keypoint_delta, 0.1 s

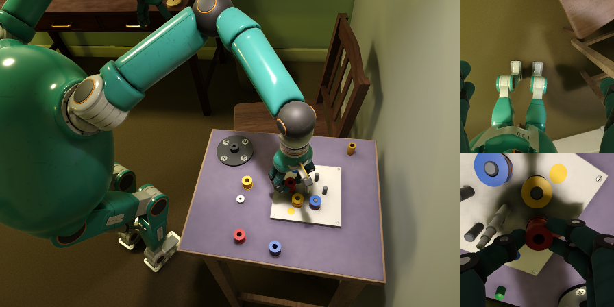R 60 716 419, -2 100 1, -94 -2 -33, 18, tips 0 -18 145, 12 17 146, -12 17 147. L -289 561 902, 0 100 0, 80 0 -60, 126, tips 0 75 145, 12 -74 147, -12 -74 147. Base. Camera 768, -10 80 58, 99 13 0

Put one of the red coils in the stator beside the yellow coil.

R500505500486500495514500505t500513495i500491497m500489496 B500500500
